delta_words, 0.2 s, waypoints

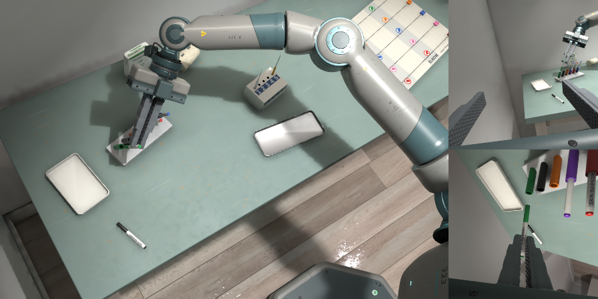R -47 998 481, -28 65 -70, 90 43 3, 8. L 19 906 -51, -52 9 85, 85 4 52, 128. Camera 1133, 14 89 43, 99 -15 0

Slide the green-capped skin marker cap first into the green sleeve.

R left 9 down 9 away 7 tipnear 2 cw 3 tipright 2 close 8 L right 0 tipaway 0
